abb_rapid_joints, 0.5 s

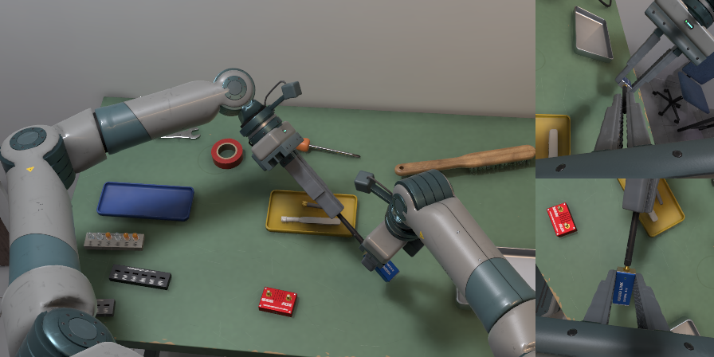R joints 88 -7 -96 70 -84 67 -23, 593 244 101, -4 31 -95, 99 14 1, 27. L joints 45 69 -49 92 133 -67 152, 580 339 148, 13 -86 -50, -59 -47 66, 6. Torso joints 692. Camera 56 -318 1395, 31 50 -81, 79 -61 -8
T_ROB_R: MoveAbsJ [87.5,-6.7,-95.8,70.2,-84.1,66.9,-22.6], vmax, fine, tool0;
T_ROB_R: g_MoveTo 26.8;
T_ROB_L: MoveAbsJ [45.3,68.6,-49.1,91.6,132.8,-66.9,151.9], vmax, fine, tool0;
T_ROB_L: g_MoveTo 6.1;
Set_torso [692.2];

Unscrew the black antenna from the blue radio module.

T_ROB_R: MoveAbsJ [87.5,-6.5,-95.8,70.3,-84.1,67.0,-22.6], vmax, fine, tool0;
T_ROB_R: g_MoveTo 17.2;
T_ROB_L: MoveAbsJ [42.9,68.0,-45.9,91.7,131.9,-67.3,125.8], vmax, fine, tool0;
T_ROB_L: g_MoveTo 17.1;
